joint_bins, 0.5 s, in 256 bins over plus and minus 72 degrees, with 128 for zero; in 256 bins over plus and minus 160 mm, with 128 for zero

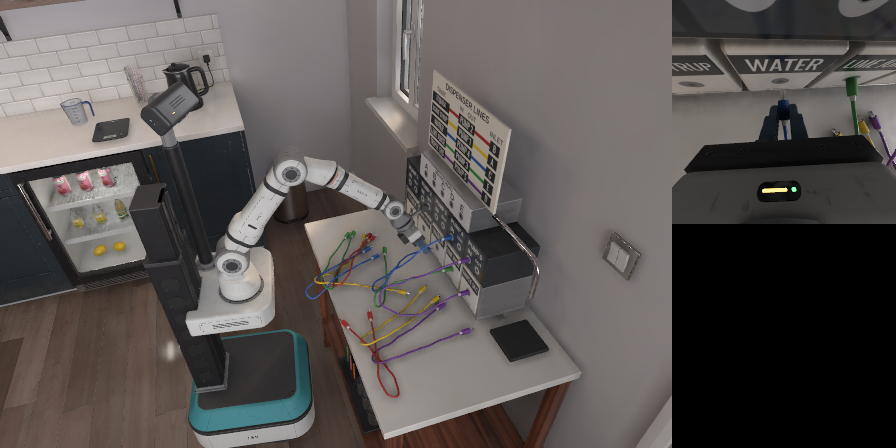R joints 0 31 98 -15 20 1, 729 -20 853, 53 -9 -84, 15 -97 19, 15. Torso joints 347. Base. Camera 334 -1244 1997, 6 78 -63, 99 -12 -6

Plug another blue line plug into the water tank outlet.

127 130 124 128 130 128 0 128 128 128 128
